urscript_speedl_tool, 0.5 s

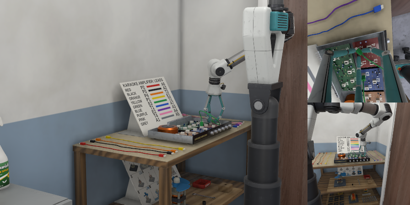R 310 452 2402, -4 99 16, 23 16 -96, 23, tips 0 -18 199, 16 9 199, -15 9 200. Base. Camera 1345, 0 15 99, 100 0 0

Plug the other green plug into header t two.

speedl(in_tool([0.000, 0.000, 0.001, 0.00, 0.00, 0.00]), a=5)
rq_move(222)
set_thumb([0.000, 0.000, 0.002])
set_index([0.000, 0.000, 0.000])
set_middle([0.000, 0.000, 0.000])
set_base([0.000, 0.000, 0.000])
